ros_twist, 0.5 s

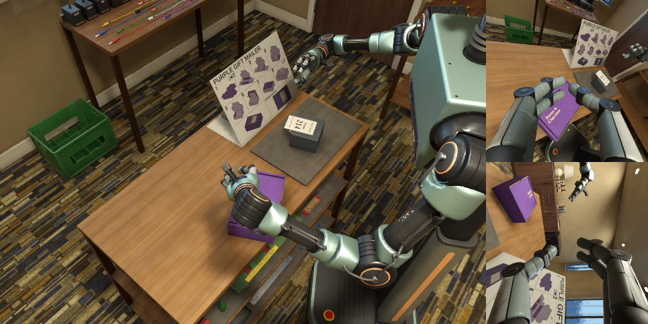R 435 -401 1106, 42 91 -1, 0 1 100, 30, tips 0 -24 145, 12 23 147, -12 23 147. L 546 113 1143, 31 -79 -53, -73 -55 40, 4, tips 0 11 145, 12 -10 147, -12 -10 146. Base. Camera 393 777 2010, 13 -63 -77, -98 -20 0

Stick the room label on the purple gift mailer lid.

right_twist: {linear: {x: 0.000, y: -0.005, z: -0.002}, angular: {x: 0.00, y: 0.00, z: 0.00}}
right_gripper: {position: 0.030}
right_thumb: {thumb_x: 0.000, thumb_y: 0.000, thumb_z: 0.000}
right_index: {index_x: 0.000, index_y: 0.000, index_z: 0.000}
right_middle: {middle_x: 0.000, middle_y: 0.000, middle_z: 0.000}
left_twist: {linear: {x: 0.000, y: -0.006, z: 0.000}, angular: {x: 0.00, y: 0.00, z: 0.00}}
left_gripper: {position: 0.004}
left_thumb: {thumb_x: 0.000, thumb_y: 0.000, thumb_z: 0.000}
left_index: {index_x: 0.000, index_y: 0.000, index_z: 0.000}
left_middle: {middle_x: 0.000, middle_y: 0.000, middle_z: 0.000}
cmd_vel: {linear: {x: -0.134, y: -0.229}, angular: {z: 0.298}}
